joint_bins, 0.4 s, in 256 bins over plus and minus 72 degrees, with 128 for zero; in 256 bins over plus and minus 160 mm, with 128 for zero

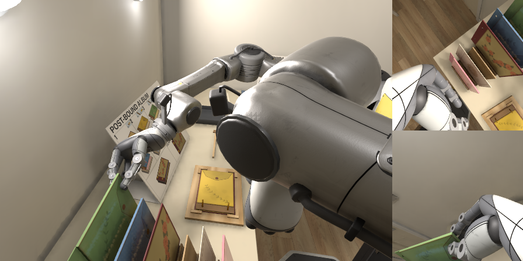R joints 94 30 -88 67 -84 19 -82, 739 198 1048, -4 92 -38, 95 -8 -30, 2, tips 17 40 135, 26 57 136, 7 58 135, -11 47 60. L joints 103 92 -87 110 -58 85 -50, 477 252 1124, 2 -76 -64, 2 -64 76, 10, tips 15 -31 134, 17 -69 135, 7 -47 80, -11 -43 71. Torso joints 650. Base. Camera 538 547 1411, 11 -85 -52, -99 -14 4

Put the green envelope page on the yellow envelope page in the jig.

118 146 136 141 134 131 112 0 128 128 128 128 128 128 128 128 128 128 128 128 128 128 128 128 128 128 128 26 128 128 128 128 128 128 128 128 128 128 128 128 128 128 128 128
